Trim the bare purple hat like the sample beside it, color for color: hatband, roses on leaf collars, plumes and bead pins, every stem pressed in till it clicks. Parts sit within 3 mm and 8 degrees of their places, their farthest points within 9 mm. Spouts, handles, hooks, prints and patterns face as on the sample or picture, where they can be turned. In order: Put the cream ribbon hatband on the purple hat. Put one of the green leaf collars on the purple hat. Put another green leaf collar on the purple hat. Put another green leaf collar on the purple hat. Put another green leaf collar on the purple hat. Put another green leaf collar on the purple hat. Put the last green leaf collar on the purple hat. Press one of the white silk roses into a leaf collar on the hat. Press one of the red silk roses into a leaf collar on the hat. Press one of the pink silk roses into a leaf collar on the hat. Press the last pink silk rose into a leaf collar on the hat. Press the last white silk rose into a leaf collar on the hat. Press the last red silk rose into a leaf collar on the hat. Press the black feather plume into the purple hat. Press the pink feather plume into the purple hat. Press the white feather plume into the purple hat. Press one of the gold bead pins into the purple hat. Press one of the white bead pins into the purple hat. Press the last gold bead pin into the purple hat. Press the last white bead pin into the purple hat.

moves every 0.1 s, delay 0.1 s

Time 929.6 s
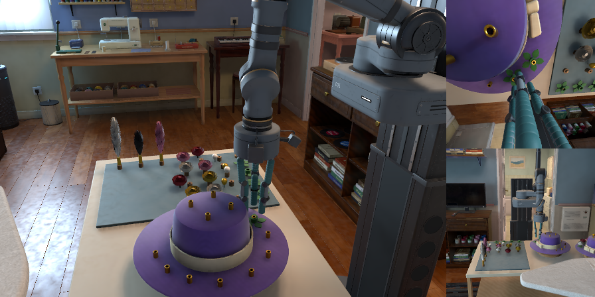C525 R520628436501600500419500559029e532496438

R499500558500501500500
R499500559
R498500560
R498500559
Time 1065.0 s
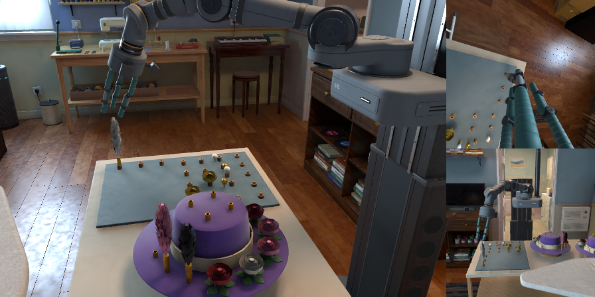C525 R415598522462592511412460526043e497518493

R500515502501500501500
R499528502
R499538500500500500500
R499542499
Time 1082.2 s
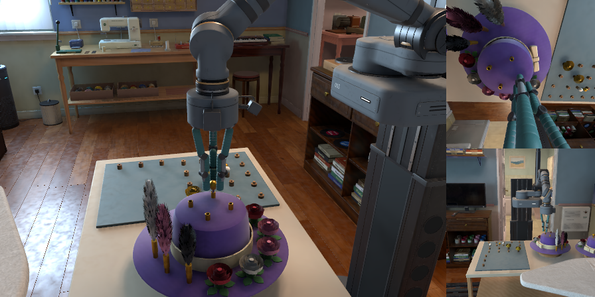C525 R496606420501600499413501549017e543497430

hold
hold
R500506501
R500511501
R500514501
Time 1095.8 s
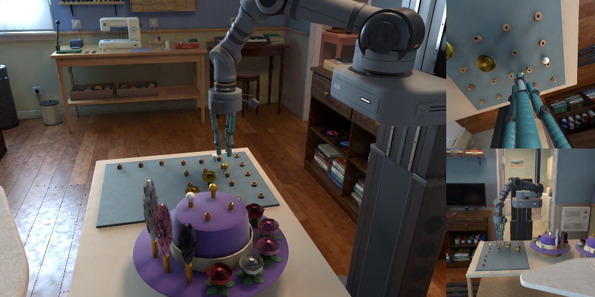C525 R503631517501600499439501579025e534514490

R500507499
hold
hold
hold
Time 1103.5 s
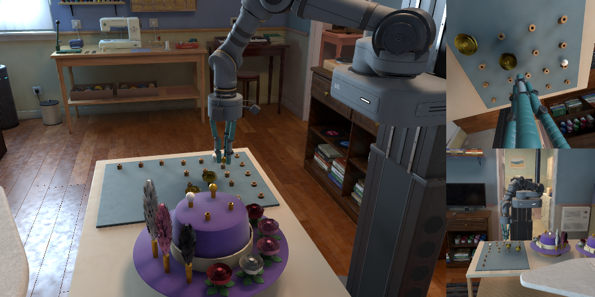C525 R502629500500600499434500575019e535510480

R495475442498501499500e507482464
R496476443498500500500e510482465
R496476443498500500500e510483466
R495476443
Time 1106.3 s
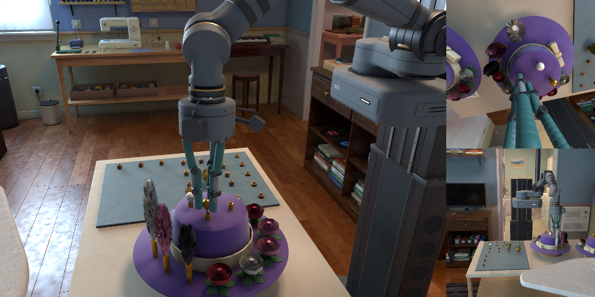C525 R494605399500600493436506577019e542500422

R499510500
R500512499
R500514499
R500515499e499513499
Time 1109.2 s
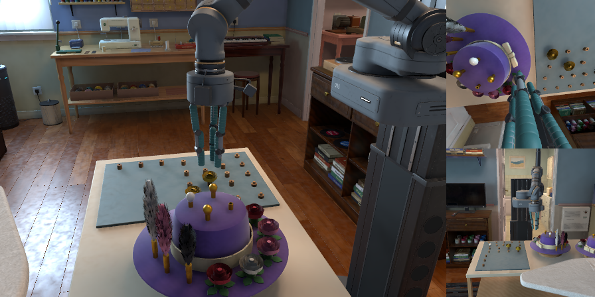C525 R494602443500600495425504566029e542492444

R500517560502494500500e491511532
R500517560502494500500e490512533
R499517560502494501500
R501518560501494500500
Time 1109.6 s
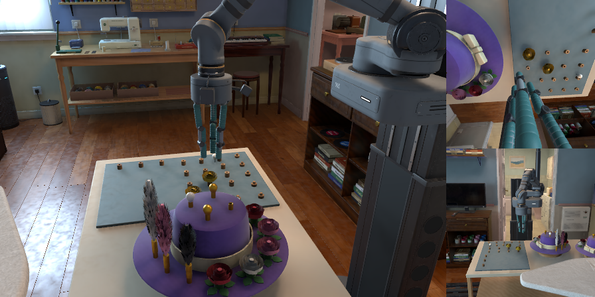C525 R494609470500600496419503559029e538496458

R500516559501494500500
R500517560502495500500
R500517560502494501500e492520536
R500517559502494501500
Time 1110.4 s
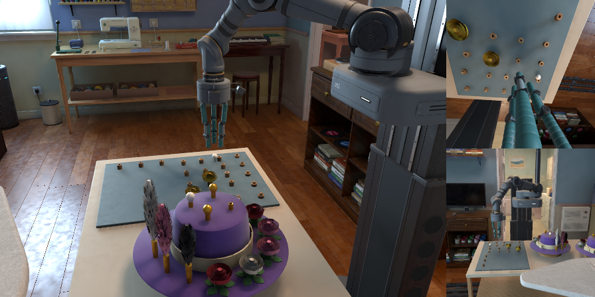C525 R494625521501600498410502544029e528511491

R500513534502496501500
R500513527501497500500e496517518
R500514516e499516510
R500513506
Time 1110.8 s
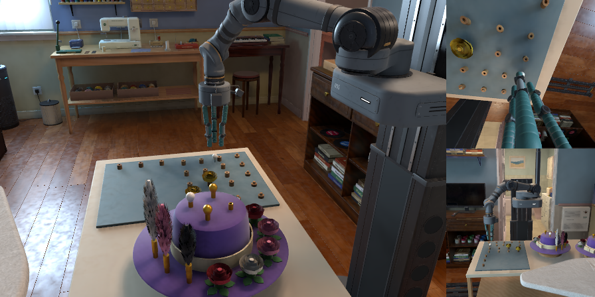C525 R494631535501600499408501540029e526519502

R499507500501500501500
hold
hold
hold
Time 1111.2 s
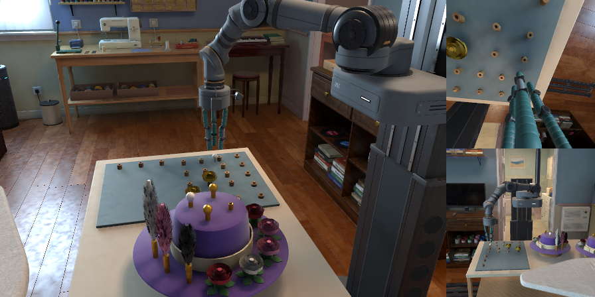C525 R494633536500600499408501539029e525522503

R500504500
R500509500
R500516500
R499520500
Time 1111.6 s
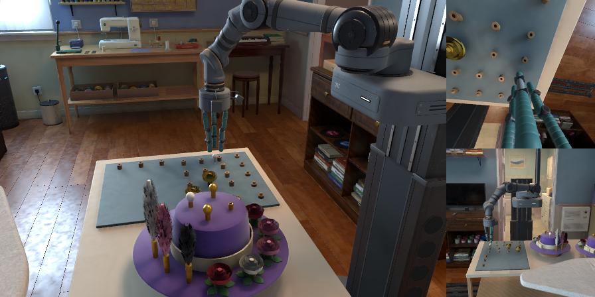C525 R494636536500600499408501540029e525523503

R499518500
R500512500
R500506500
R500503500
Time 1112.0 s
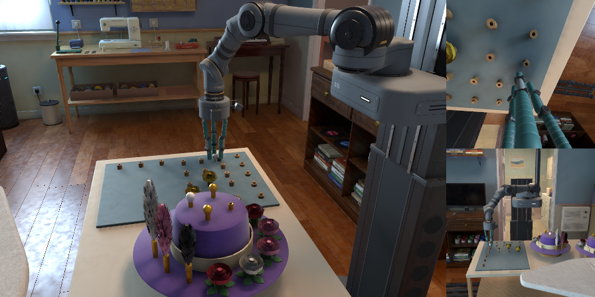C525 R494643536500600499408501540029e524529505

R500502500
hold
hold
hold
R500500500500500500482
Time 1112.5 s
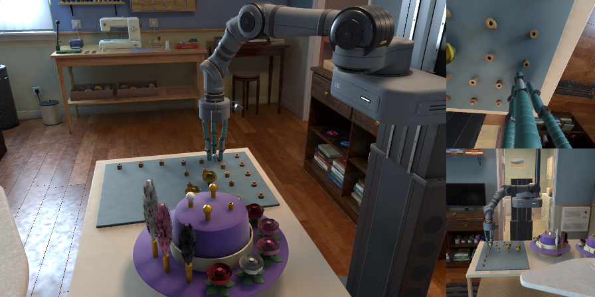C525 R494644536500600499408500540029e524530505

hold
hold
hold
hold
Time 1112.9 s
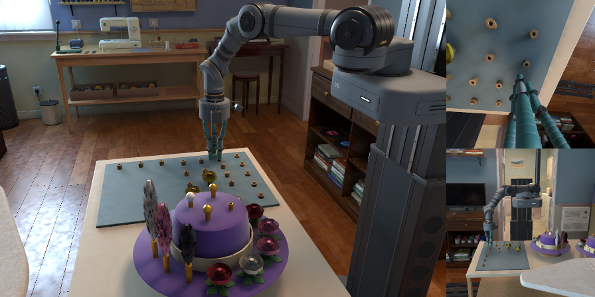C525 R494644536500600499408500540017e524530505

hold
hold
R500500500500500500490
hold
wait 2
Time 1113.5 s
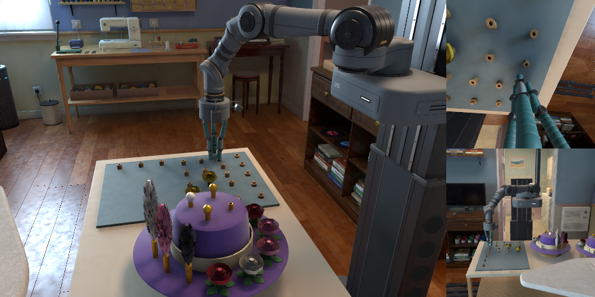C525 R494644536500600499408500540017e524530505

hold
R500494499
R501487496
R502481484
R503478471
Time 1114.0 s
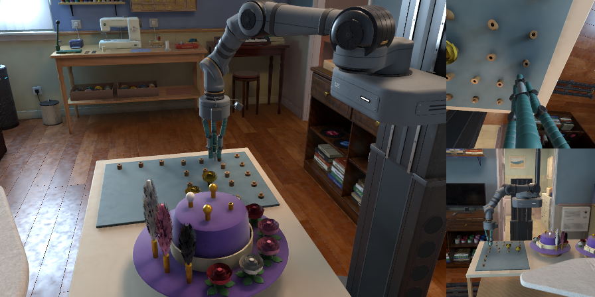C525 R494641535500600499408500540017e524527504

R504477456
R504477447e512475462
R505479442
R506480441500500500500
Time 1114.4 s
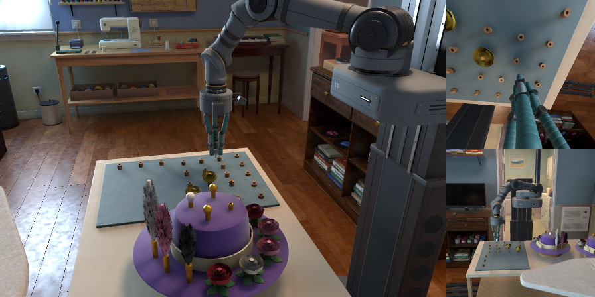C525 R495631518499600500408500540017e529516491

R505481441
R505482441
R505482441
R505482441e513483463
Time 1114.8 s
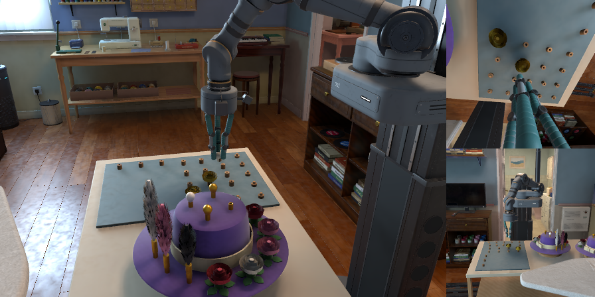C525 R498622492499600501408499540017e535505473

R505482441e515484463
R505481441500500500500e515485463
R505481441
R506482441
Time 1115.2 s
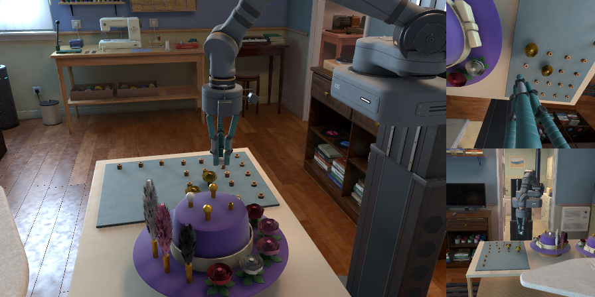C525 R500614466499600501408499540017e542497456

R505482441
R505482441500500500500
R505482441
R505482443e513497470
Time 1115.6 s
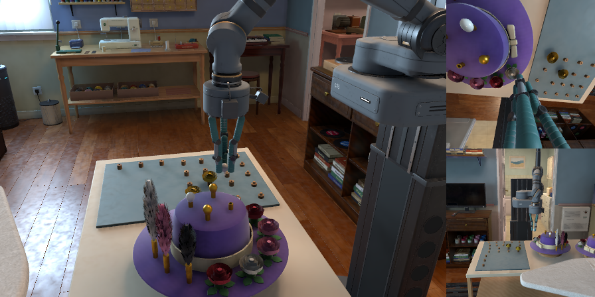C525 R503606440499600502408498540017e548492441

R505484448
R504488455
R503492462
R502497470
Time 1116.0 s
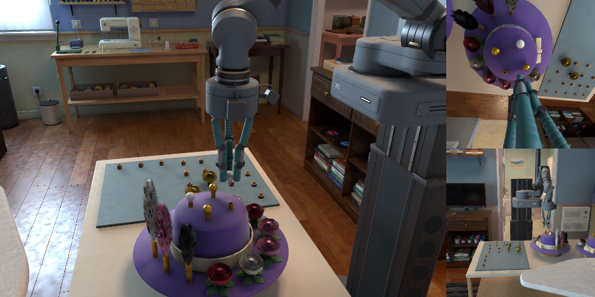C525 R505599417499600502408498540017e553491428

R501504483
R501510495
R500508500
hold
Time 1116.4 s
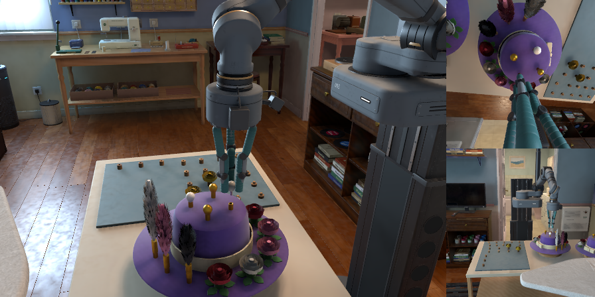C525 R506600409499600502408498540017e552492424

hold
R500504499
R500508499501500500500
R499510500
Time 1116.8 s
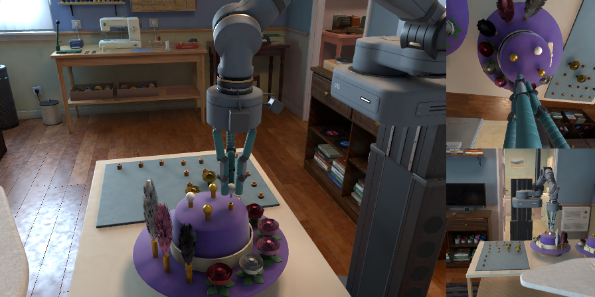C525 R506601409499600502408498540017e552493424

R499510500
R500509500
R500509500
R500510500
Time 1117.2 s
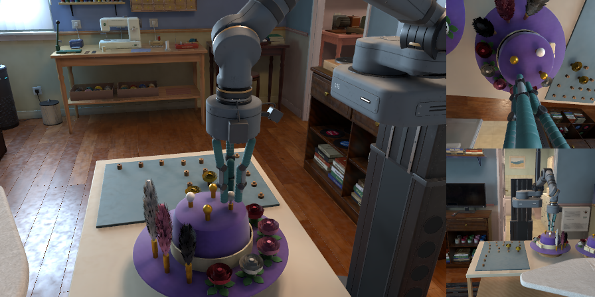C525 R506606409499600503408498540017e551495423

R500511500
R500513500
R500513500
R500514500
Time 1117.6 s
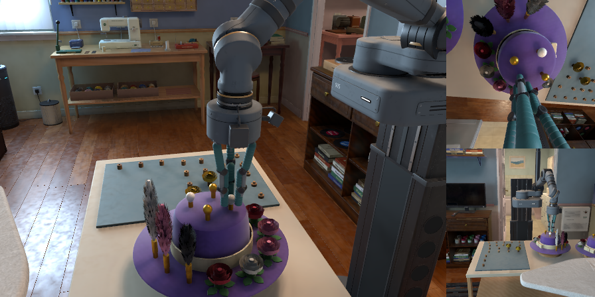C525 R506607409499600502408498540017e550497422

hold
hold
R500507500e501507500
R500502500500500499511
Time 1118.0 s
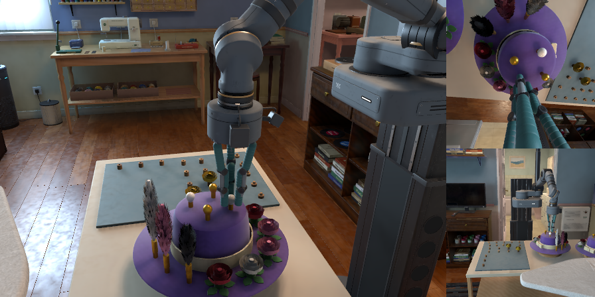C525 R506607409498600502408498540017e550497422

R500501500
R500500500
hold
hold
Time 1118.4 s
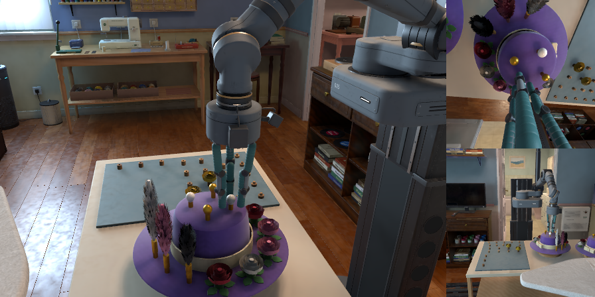C525 R506608408499600502408498540028e551497423

hold
R500496500
R500489501
R501481507
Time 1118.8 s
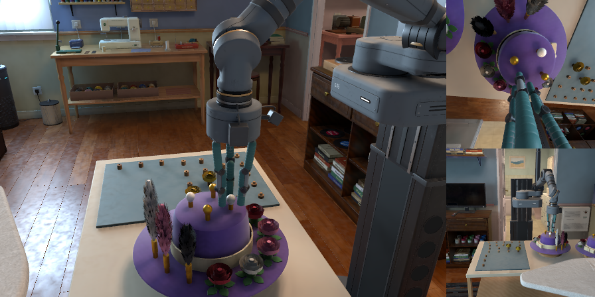C525 R506606409499600502408498540028e551497423

R502474514
R503470526500501500500
R503468537500502499532
R504468543499503499500
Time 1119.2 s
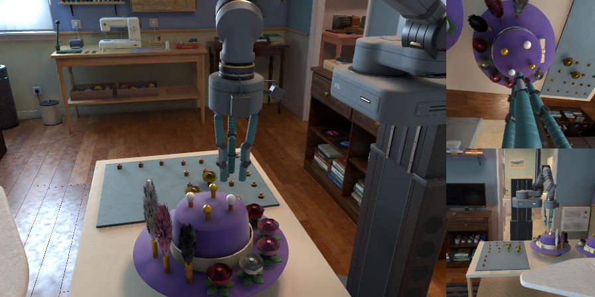C525 R507594417498600502409498540028e555489428

R504470545499503499500
R505473543500502499500
R505477539500502499500
R503484532500502499500e506493516
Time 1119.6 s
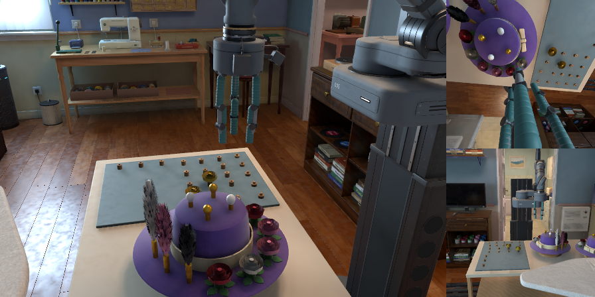C525 R508581436499600500410499544055e560478439

R502493524
R502502513501501499500
R500508504
R499507500
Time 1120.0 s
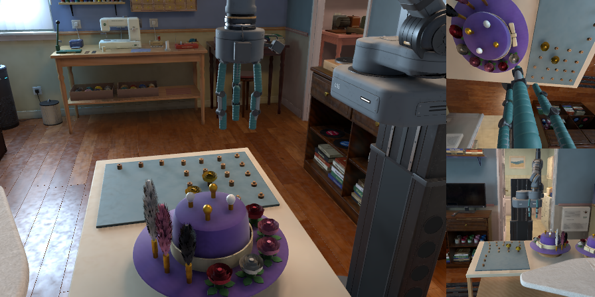C525 R509579444500600500411500545060e562476444

hold
hold
hold
hold
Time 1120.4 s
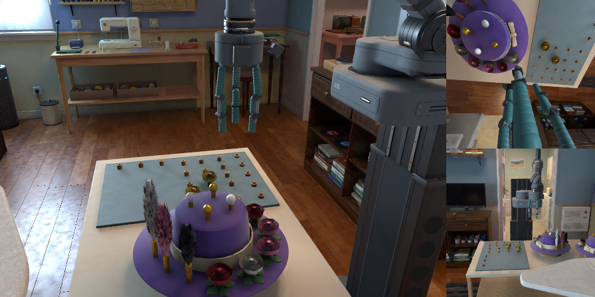C525 R509580444500600500411500546060e561477444

hold
hold
hold
hold
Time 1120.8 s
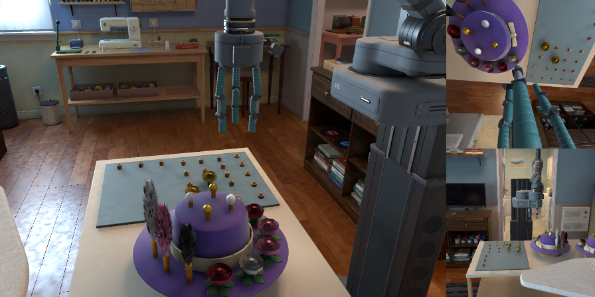C525 R509580444500600500411500546060e561477444

hold
hold
hold
hold
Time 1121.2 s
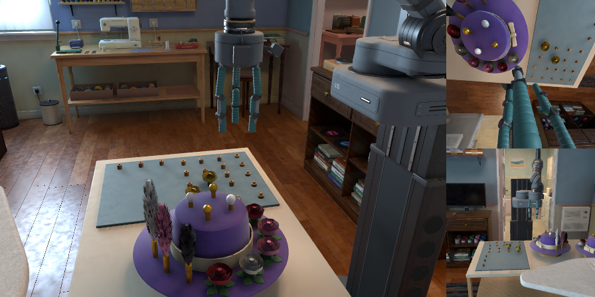C525 R509580444500600500411500546060e561477444

done
